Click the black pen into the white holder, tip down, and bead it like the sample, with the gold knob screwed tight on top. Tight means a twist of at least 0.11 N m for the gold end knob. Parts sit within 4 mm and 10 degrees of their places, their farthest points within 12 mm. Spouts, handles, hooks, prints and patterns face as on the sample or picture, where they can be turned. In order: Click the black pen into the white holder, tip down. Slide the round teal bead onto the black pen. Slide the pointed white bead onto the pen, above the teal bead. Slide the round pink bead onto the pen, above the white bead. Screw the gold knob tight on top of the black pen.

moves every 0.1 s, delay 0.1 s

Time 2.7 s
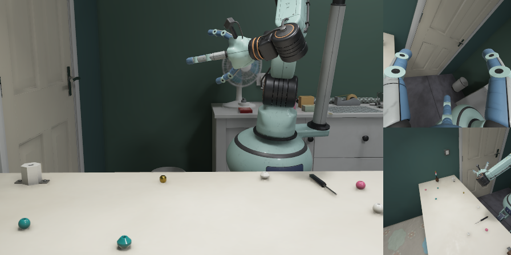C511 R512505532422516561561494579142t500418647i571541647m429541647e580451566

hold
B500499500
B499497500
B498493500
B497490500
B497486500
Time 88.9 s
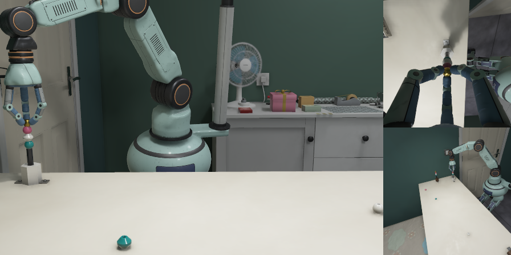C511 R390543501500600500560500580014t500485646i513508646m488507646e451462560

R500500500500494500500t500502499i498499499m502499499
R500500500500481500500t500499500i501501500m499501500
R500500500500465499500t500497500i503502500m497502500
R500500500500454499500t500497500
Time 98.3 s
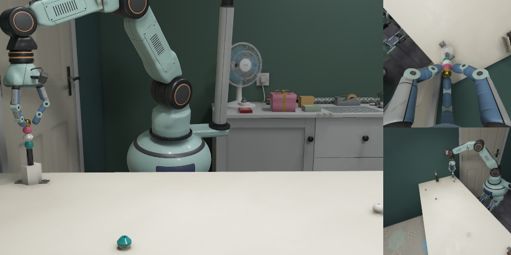C511 R390543501499600500408499460025t500480647i518510647m482511647e451462560

Rt500505500i495497500m504497500
Rt500505500i495497500m505498500
Rt500503500i495497500m501500500
Rt500503498i495497497m505497497
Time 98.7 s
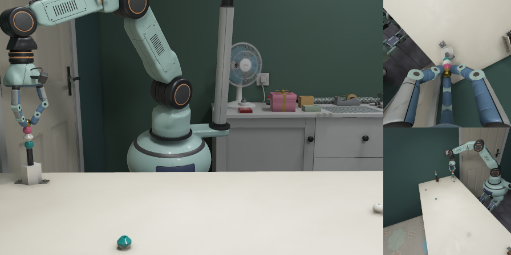C511 R390543501499600500408499460016t500485647i513508647m485508647e451462560

R500500500t500509495i487492492m514492492
Rt500513493i483490488m518489489
R500500500500501500500m517490490
R500500500500508500500i484492490
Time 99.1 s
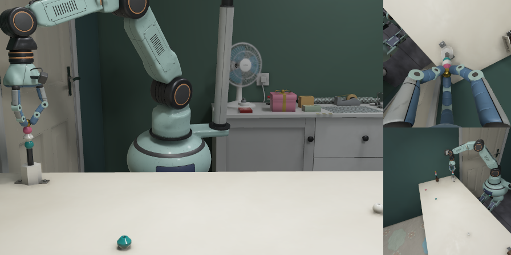C511 R390543501500600500408499461012t500486646i512506646m486507646e451462560

R500500500500516500500
R500500500500519500500
R500500500500519500500m515489491
R500500500500520500500t500514492i480493488m516487489
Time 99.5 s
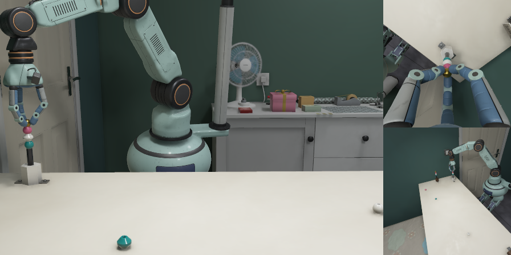C511 R390544501500600500401500486012t500486646i513505646m488509646e451462560

R500500500500520500500t500515492i478492487m517485488
R500500500500520500500t500517491i475492485m518483486
R500500500500518500500i474493484m517482486
R500500499500511500500i473495484
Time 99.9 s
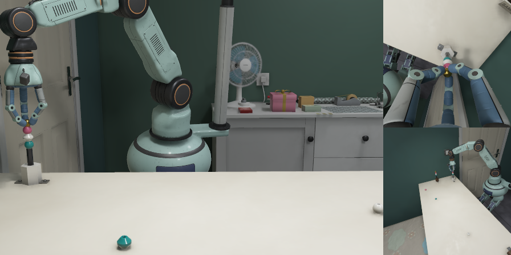C511 R390544502500600500401500512012t500487646i514503646m490510646e451462560

R500500499m514480487
hold
Ri472497485m514478487
R500500499500501500500
R500500499500504500500t501516491i471498484m513477487
R500500499500508500500
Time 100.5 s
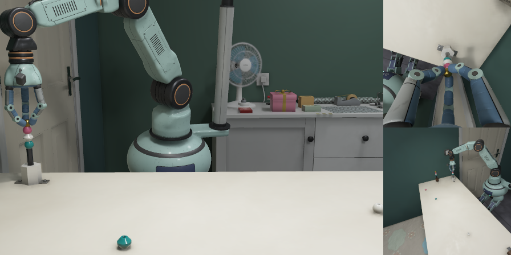C511 R390544502500600500402500519012t500487646i514503646m491511646e451462560

R500500500500509500500
R500500500500509500500t501516491i471498484m514477486
R500500500500509500500
R500500500500510500500
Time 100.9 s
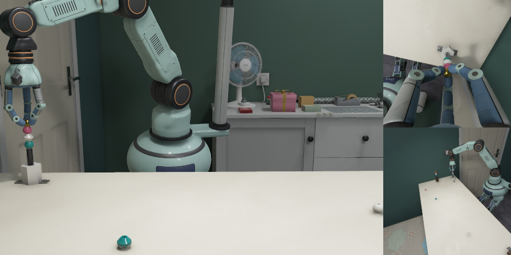C511 R390544501500600500405500530012t500487646i513504646m489509646e451462560

R500500500500510500500t501516491i471499484m513476486
R500500500500509500500
R500500500500509500500t501517491i470500484
R500500500500510500500t501517491
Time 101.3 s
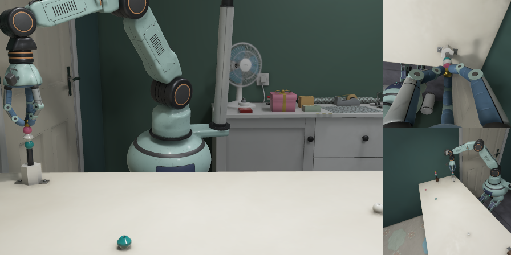C511 R390544501500600500410500544012t500487646i513504646m489509646e451462560

R500500500500510500500t501517491m513476486
R500500500500510500500t501516491m514476485
R500500500500510500500t501516491
R500500500500510500500t501516491i471500484
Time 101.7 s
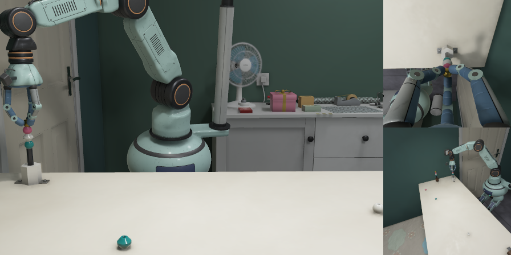C511 R390544501500600500417500556012t500487646i513505646m488508646e451462560

R500500500500510500500t501517491
R501500500500510500500t501517491
R501500500500509500500t501517491
R500500500500509500500t502516491m514475485
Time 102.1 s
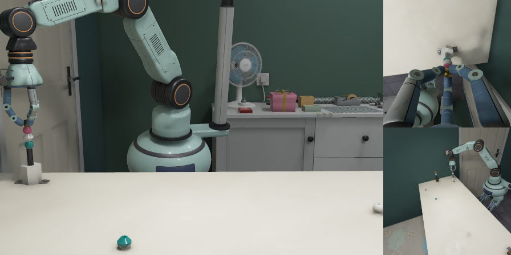C511 R390544501500600500425500567012t500487646i513505646m488509646e451462560

R500500500500510500500t502516491
R500500500500510500500t502516491
R500500500500510500500t502516491
R500500500500510500500t502516491
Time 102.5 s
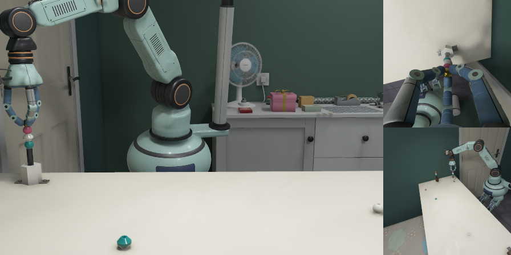C511 R390544501500600500434500575012t500487646i513505646m488509646e451462560

R500500500500510500500t502516491
R501500500500510500500t502516491
Rt502516491
R500500500t502516491
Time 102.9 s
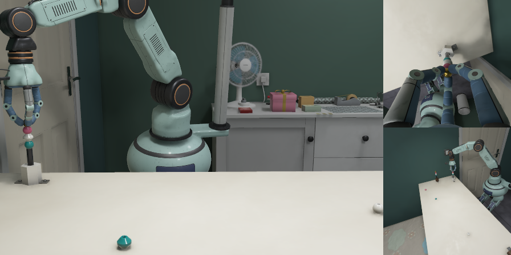C511 R390544501500600500444500583012t500487646i513504646m489510646e451462560

Rt502516491i469502483
Rt502516491
Rt501512494i476498488m513482489
Rt500504498i492499497m504494497
Rt500499500i501501500m499500500
Rt500497500i502502500m496500500
Rt500495500i504504500m494501500
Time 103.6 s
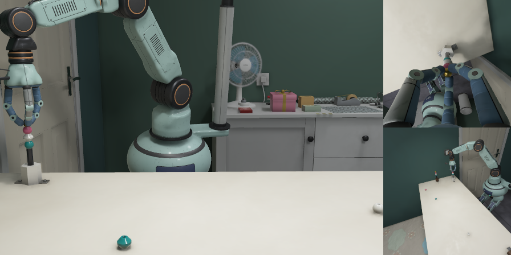C511 R390544501500600500445500584014t500486646i515502646m490512646e451462560

R500500500500501500500t500492500i506508500m491501500
Ri505508500m492500500
Ri502505500m495500500
hold
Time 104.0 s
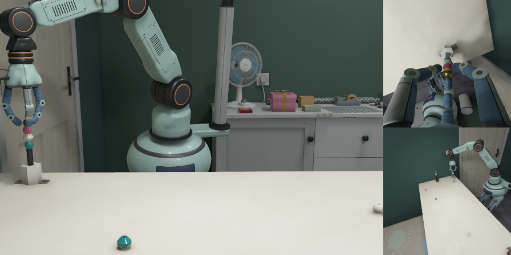C511 R390544501500600500446500584029t500478646i520510646m481512646e451462560

hold
R500496500499499502500t500494500i505503500m495502500
R501490501497499504500
R503481501493497506500
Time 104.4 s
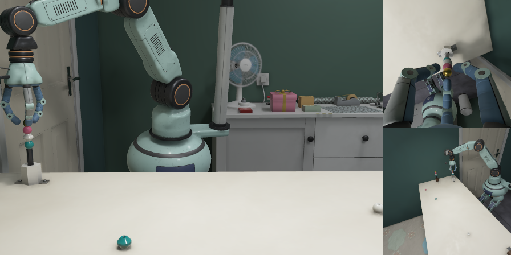C511 R390542501497600498446500584037t500473646i523513646m477513646e453461561

R504473502490496509500i502502500
R507467504489495511500
R511464504488494512500
R513467504488495511500
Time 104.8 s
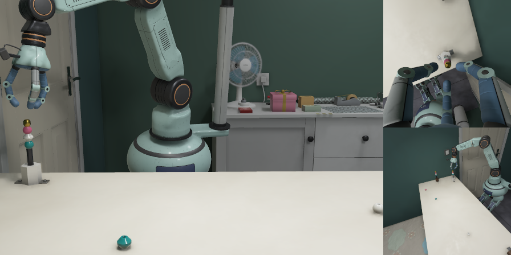C511 R393528502482597481439504579041t500471646i525514646m475514646e465451572

R512472504489496510500
R508480503492497507500
R505488502496498504500
R502495501498499502500
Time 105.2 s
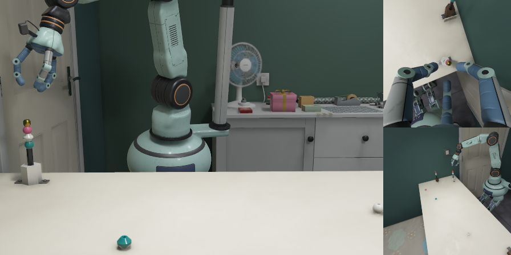C511 R397519503473591468435507575042t500471646i525514646m475514646e475447581

hold
R500500500
hold
hold
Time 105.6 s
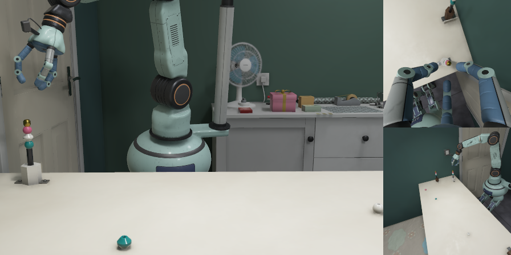C511 R397518503472590468434507575042t500471646i525514646m475514646e476447582

hold
hold
hold
hold
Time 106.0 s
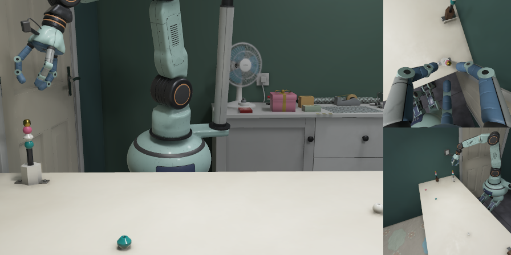C511 R397518503472590468434507575042t500471646i525514646m475514646e476447582

hold
hold
hold
hold
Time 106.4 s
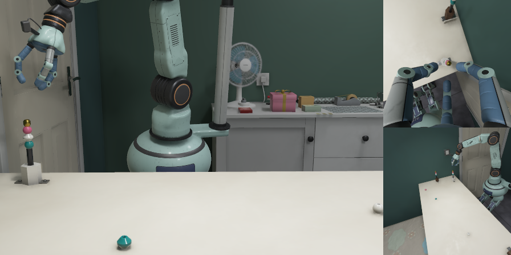C511 R397518503472590468434507575042t500471646i525514646m475514646e476447582

done
